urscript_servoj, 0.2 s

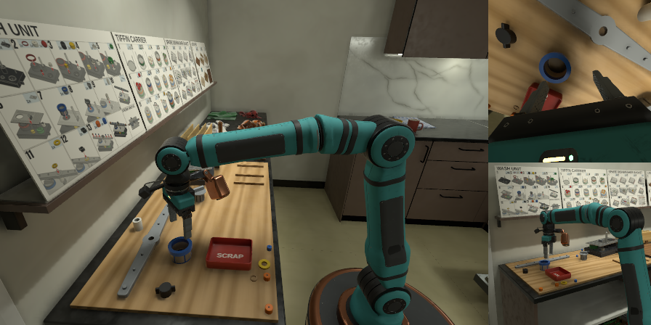R joints -5 10 89 1 80 145, 766 61 101, 2 1 -100, 64 -77 1, 85. Camera 574 646 579, 1 -91 -42, -100 -2 2
servoj([-0.0822, 0.1783, 1.5459, 0.0103, 1.3878, 2.5253])
rq_move(58)

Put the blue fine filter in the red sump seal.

servoj([-0.1306, 0.1848, 1.5525, -0.0027, 1.3970, 2.5323])
